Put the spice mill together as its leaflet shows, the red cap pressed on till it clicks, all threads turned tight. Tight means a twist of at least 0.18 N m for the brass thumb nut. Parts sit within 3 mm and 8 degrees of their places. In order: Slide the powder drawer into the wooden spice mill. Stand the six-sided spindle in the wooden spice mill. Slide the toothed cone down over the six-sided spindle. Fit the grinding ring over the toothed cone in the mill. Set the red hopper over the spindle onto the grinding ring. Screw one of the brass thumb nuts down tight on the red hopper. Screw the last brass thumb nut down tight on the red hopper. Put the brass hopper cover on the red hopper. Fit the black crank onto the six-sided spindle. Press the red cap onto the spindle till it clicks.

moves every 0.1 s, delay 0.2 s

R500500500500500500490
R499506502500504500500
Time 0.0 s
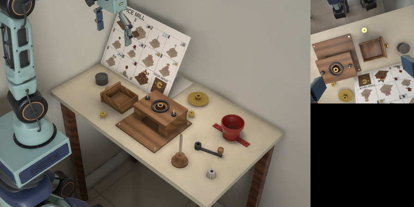C541 R461716593500600500427500569138e400645530

R497515506500509500500
R495527512500516500500
R493538517500524500500
R492545520500529500500
R491548521500530500500
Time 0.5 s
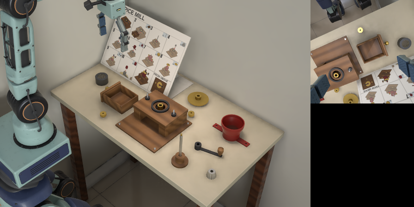C541 R459727598500600500446500584128e402646532

R491549521500531500500
R491550521501531499500
R491549521501531499500
R491549521501531499500
R491549521501531500500
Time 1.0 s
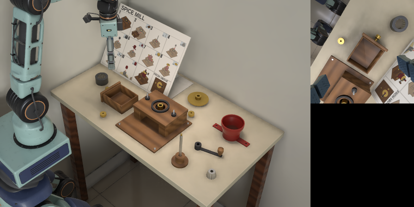C541 R453754609500600499501501600128e411648542

R491549521501531500500
R492548519501531499500
R493546517501529499500
R495539511501524500500
R498528505500517500500
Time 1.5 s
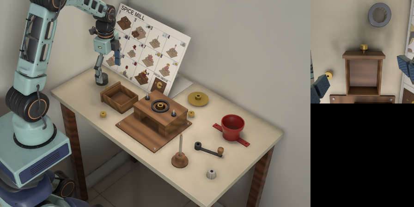C541 R449780620500600500555500584128e419655558

R499515501500509500500
hold
R500501500501501500500
hold
hold
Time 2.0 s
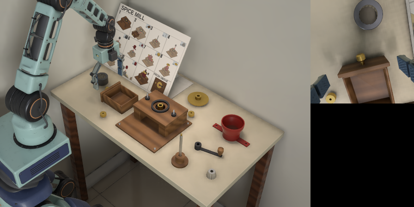C541 R448788621500600500568501573128e420658563

R500506500
R499515499
R499524499
R500528500
R500526500
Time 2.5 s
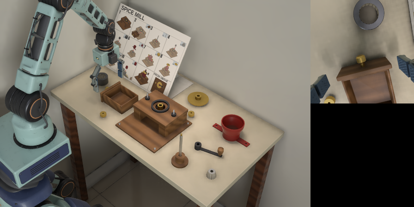C541 R448794621499600500568500573128e422661566

R500519500
R500510500
R500503500500500499500
hold
R500500500500500500460
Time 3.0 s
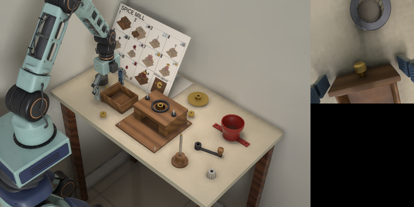C541 R448803621500600500568500573128e424664571

R500500500500500500460
R500500500500500500460
R500500500500500500460
R500500500500500500460
R500500500500500500490
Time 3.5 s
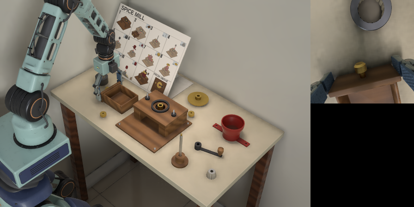C541 R448803621500600500568500573111e424664571

R500500500500500500490
R500500500500500500490
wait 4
R500491500500498500500
R500480499500495500500
R501467497500489500500
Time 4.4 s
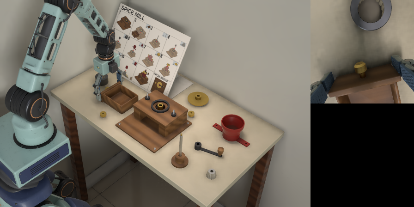C541 R448802621500600500567500574111e424664570

R501457493500483500500
R503454486499479500500
R504454478499478500500
R506461469499478501500
R508469461499478501500
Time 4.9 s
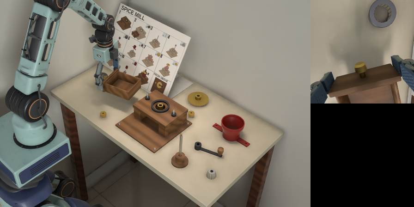C541 R449780615501600500541499591111e418654554

R509478456500478501500
R510485453500478500500
R510491451499478500500
R510495450499478500500
R510497449499477500500
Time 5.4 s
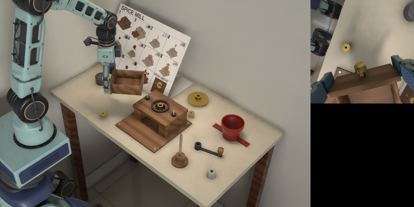C541 R454769592500600501500499600111e408647536

R510498449499477500500
R510498449499478500500
R511497449499478499500
R510497450499477499500
R510500451499478499500
